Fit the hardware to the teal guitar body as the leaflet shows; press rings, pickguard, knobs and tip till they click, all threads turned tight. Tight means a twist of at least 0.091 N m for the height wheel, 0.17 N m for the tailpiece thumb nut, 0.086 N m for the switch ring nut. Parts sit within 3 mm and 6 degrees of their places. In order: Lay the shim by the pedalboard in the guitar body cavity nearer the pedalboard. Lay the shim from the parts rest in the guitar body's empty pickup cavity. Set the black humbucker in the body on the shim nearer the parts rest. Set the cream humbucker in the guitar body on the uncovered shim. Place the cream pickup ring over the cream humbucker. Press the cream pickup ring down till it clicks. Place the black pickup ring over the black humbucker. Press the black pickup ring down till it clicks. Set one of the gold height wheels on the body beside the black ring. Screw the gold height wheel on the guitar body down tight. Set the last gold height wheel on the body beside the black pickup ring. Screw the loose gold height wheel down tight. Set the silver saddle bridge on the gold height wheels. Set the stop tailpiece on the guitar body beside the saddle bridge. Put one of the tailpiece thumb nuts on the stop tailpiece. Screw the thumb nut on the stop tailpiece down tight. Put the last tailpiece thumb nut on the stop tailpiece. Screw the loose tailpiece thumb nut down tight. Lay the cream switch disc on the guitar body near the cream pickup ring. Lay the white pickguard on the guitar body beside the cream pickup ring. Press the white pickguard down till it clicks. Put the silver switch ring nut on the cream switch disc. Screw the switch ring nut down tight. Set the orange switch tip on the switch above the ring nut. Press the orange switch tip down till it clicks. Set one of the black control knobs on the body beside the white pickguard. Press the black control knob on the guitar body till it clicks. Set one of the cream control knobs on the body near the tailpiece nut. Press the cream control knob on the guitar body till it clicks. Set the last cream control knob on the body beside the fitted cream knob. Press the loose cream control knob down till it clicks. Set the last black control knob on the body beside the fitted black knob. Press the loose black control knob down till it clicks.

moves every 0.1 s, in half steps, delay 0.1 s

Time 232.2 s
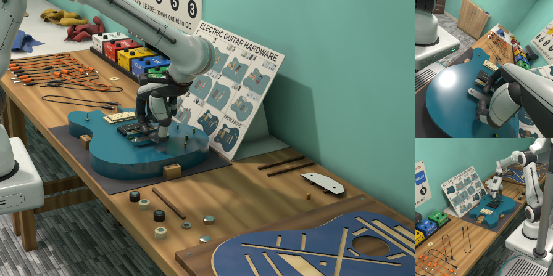C524 R466666621492600497450498586010t525544655i526586657m509564589r485561579l469560572e401557602

Rm500500501r500500501l500500501
Rt500501500i499501500m500499507r501499502l499499502
Rm500497510r501497508l500497507
Rm499498511r501498505l500498505
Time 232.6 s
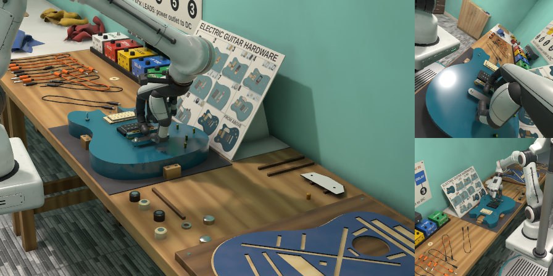C524 R466666621492600497450498586010t525544655i525589657m509563594r486560581l468559574e401557602

Rm499500508r500498509l502498507
Ri500500499m500501505r499499507l502499505
Rr499499506l502498504
R498494500m500500502l500500502
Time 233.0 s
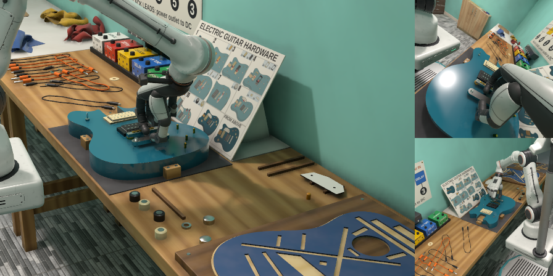C524 R466666621492600497450498586010t525544655i525589657m509562604r486557592l470556582e401557602

R498488500l500500502
R498480500r500500501
R498478498500502500500t499498500i499502500
R503480484500508500500t499496500i499504500
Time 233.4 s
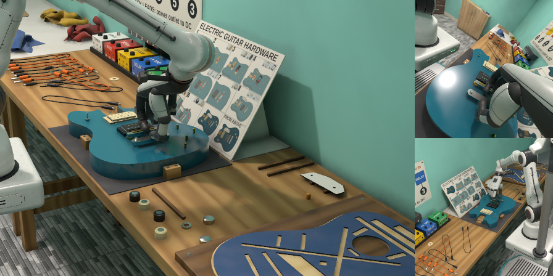C524 R466663621492600497450498586010t525544655i525589656m509562605r486557594l469556585e399557602

R510484469500516500500
R521486437500528498500t500498500
R535490405502540498500
R541492381502548498500
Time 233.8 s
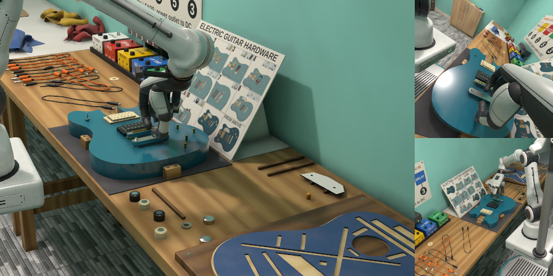C524 R470660611493600499464499593015t524540655i524593656m509562605r486557594l469556585e399557597

R542496375500550498500
R545498374499552496500
R544500376499552496500
R543502374499554496500
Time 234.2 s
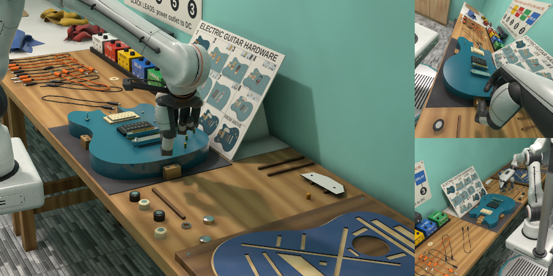C524 R480659585494600503502497600016t524540655i524593656m509562605r486557594l469556585e401560587

R543502374497556495500
R544504378497554493500
R544506378497554493500
R544510378495554495500
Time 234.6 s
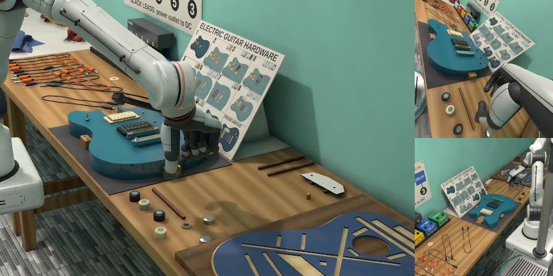C524 R490660558497600506541496591016t524540655i524593656m509562605r486557594l469556585e403564576

R544514378495554495500
R542522388495550493500
R539534393495548493500
R530544420495540495500
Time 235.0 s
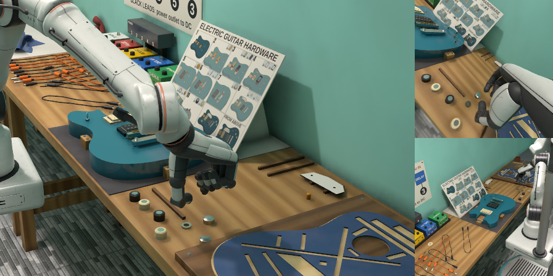C524 R500664532501600505573496568016t524540655i524593656m509562605r486557594l469556585e406570566

R519550449495530495500
R510542477495518495500
R504532491494510497500
R500514500
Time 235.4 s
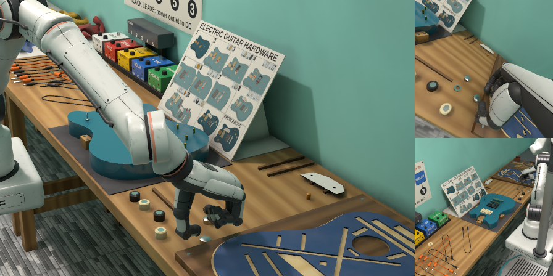C524 R504674522503600504585496552016t524540655i524593656m509562605r486557594l469556585e407573563

hold
hold
R500498502
hold
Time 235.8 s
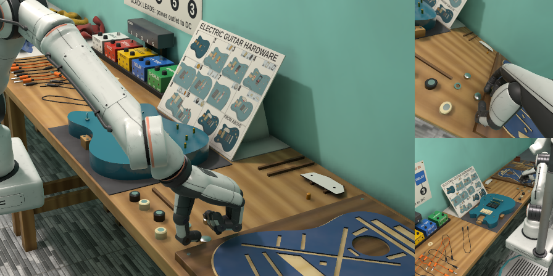C524 R504675522503600502585496552016t524540655i524593656m509562605r486557594l469556585e407572564

hold
R501498504
hold
R500498502
hold
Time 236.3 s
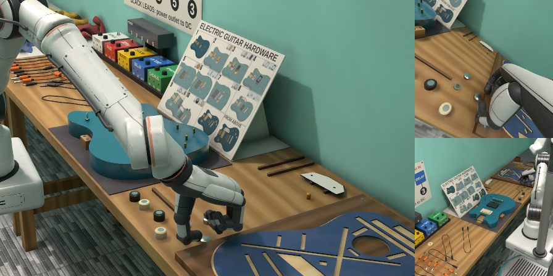C524 R504675522503600502585496552016t524540655i524593656m509562605r486557594l469556585e407572564

hold
R498500502
R495504503
R493506507
R495506507
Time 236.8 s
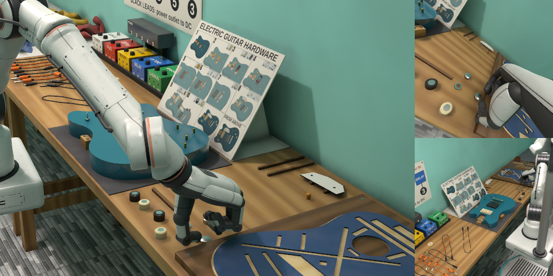C524 R503676522503600502585496552016t524540655i524593656m509562605r486557594l469556585e407572564

R495508505
R497508506
R495510505
R495508507
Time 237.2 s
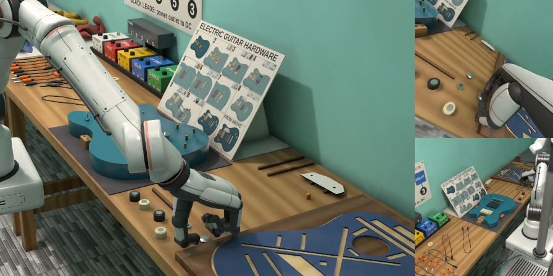C524 R503678523503600502585496552016t524540655i524593656m509562605r486557594l469556585e407572564

R495508505
R497508504
R500510502
R500510502
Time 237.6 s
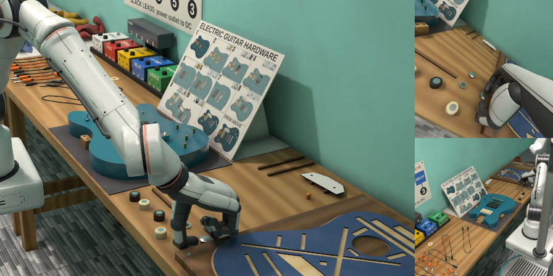C524 R502681524503600502585496552016t524540654i524593656m509562605r486557594l469556585e407572564

R498498502
hold
R500498502
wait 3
Rt500502500
Rt500506500i500495500
hold
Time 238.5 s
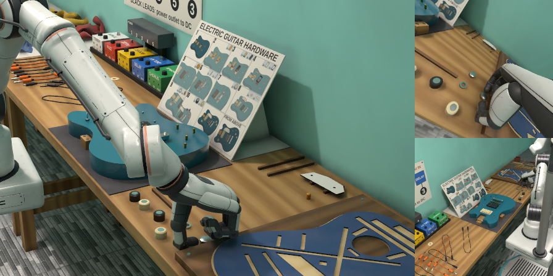C524 R502681524503600502585496552014t524541654i524593656m509562605r486557594l469556585e407572564

Rt500503500i500495500
Rt500501500i500495500
Rt500497500i500499500
R500500502t500499499i500498499m500500499r500500499l501500499
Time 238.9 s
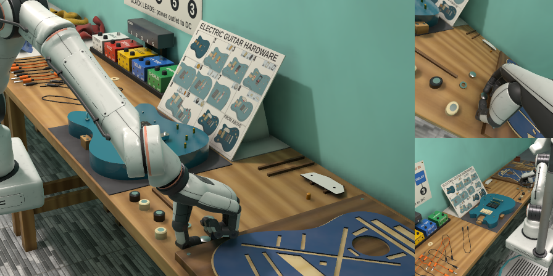C524 R502681524503600502585496552008t524545655i525588657m509562605r486557594l469556585e407572564

Rt501502499i501497498m500500496r500500496l501500497
R498502502t501506498i501493497m500500495l501501496
Ri501494498m500500495r500500496l501501496
Rm500500495r500500496l501501496
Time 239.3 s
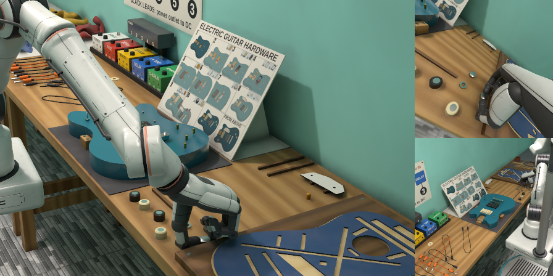C524 R502681524503600502585496552007t524545654i525586656m509562601r486557590l470556581e407572564

Rm500500496r500500496
Rm500500496r500501496l500501497
Rm500500496r500501496l500501497
Rm500500496r500501496l500501497
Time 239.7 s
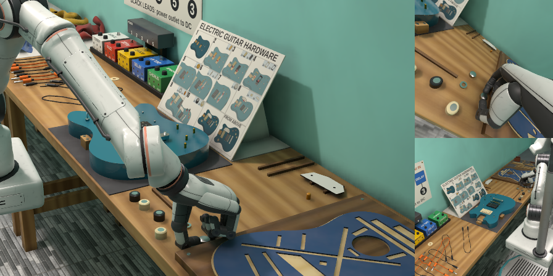C524 R502681524503600502585496552007t524545654i525586656m509562595r486558585l470558577e407572564

Rm500501496r500501496l500501497
hold
Rm500502498r499502498l500501498
hold
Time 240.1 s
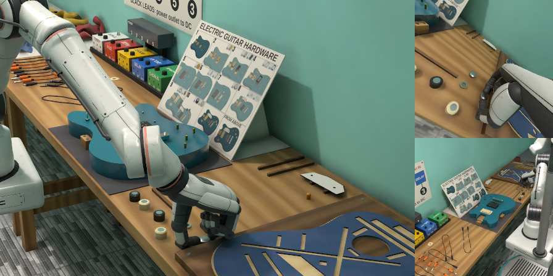C524 R502681524503600502585496552008t524545654i525586656m509564590r486560580l469559573e407572564

hold
R500496502m500500499r500502499
R500490502
R500482502
R498476500t501506498i501494498
R498470502
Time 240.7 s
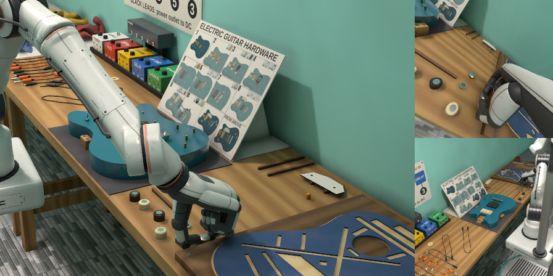C524 R502679524503600502585496552008t524545654i525586656m509564589r486561580l469559572e406571565

R497462506
R492448531
R485436564
R475440595
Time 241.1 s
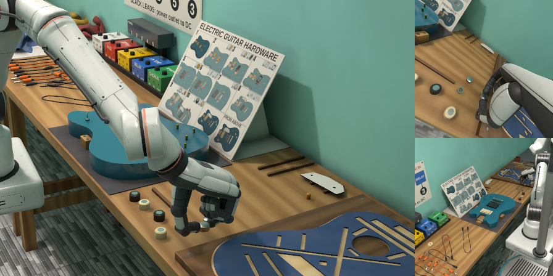C524 R501670528504600502585496552008t525545654i525586656m509564589r486561580l469559572e402565571

R470456612
R468474622
R468484624502500500500
R467488626
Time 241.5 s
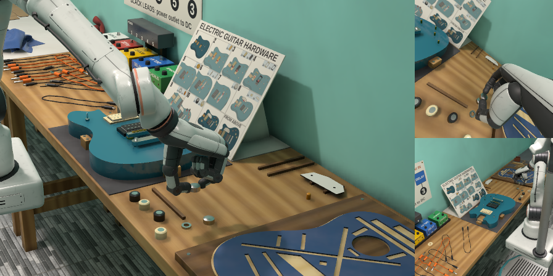C524 R495661553504600502586496552008t525545654i525586656m509564589r486561580l469559572e389555587

R467490626
R467494628
R467496626
R468496624
